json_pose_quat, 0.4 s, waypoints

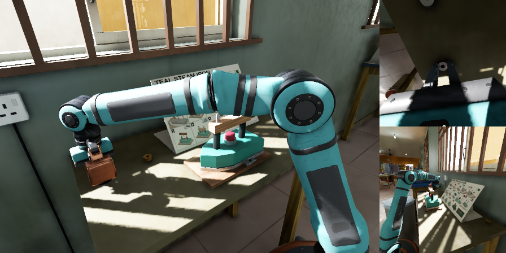R 516 632 13, 0 0 -100, 15 -99 0, 22. Camera -101 584 448, 82 -37 -44, -43 -90 -5
{"arm": {"position": [0.516, 0.632, 0.013], "rotation": [0.001, 0.997, 0.073, 0.000], "gripper": 0.022}}

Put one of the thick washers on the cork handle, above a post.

{"arm": {"position": [0.514, 0.617, 0.058], "rotation": [-0.001, 0.998, 0.067, -0.001], "gripper": 0.017}}
